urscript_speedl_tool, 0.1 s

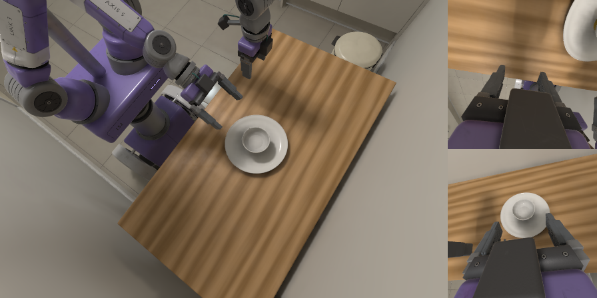R -51 551 288, 66 62 -43, -55 0 -84, 94. L 30 584 457, 0 100 0, -57 0 -82, 70. Camera 705, -10 95 30, 99 11 0

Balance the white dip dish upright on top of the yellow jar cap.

halt
